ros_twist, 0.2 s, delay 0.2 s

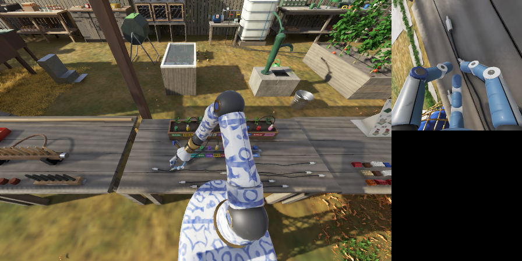R 360 284 59, -29 61 -74, 33 -66 -67, 17, tips 0 -17 146, 14 8 146, -14 8 146. Base. Head 0 51. Camera 16 152 826, 63 0 -78, 0 -100 0

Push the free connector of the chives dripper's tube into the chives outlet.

twist: {linear: {x: -0.006, y: 0.010, z: -0.055}, angular: {x: 0.00, y: 0.00, z: 0.00}}
gripper: {position: 0.017}
thumb: {thumb_x: 0.000, thumb_y: 0.000, thumb_z: 0.000}
index: {index_x: 0.000, index_y: 0.000, index_z: 0.000}
middle: {middle_x: 0.000, middle_y: 0.000, middle_z: 0.000}
cmd_vel: {linear: {x: 0.000, y: 0.000}, angular: {z: 0.00}}
head: {pan: 0.00, tilt: 0.00}
